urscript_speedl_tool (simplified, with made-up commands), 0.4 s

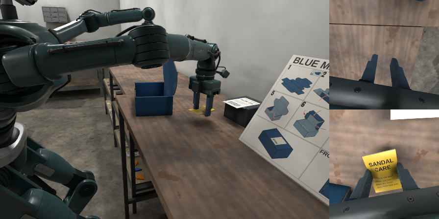R 144 292 731, -1 100 -1, 59 0 -81, 50. L -76 162 1157, 2 100 1, -99 2 -15, 27. Base. Camera 339, 1 37 93, 100 -2 0

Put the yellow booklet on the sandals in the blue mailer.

right: speedl(in_tool([0.000, 0.001, -0.006, 0.00, 0.00, 0.00]), a=5)
right: rq_move(141)
left: speedl(in_tool([0.000, 0.000, 0.000, 0.00, 0.00, 0.00]), a=5)
left: rq_move(193)
set_base([0.000, 0.000, 0.000])
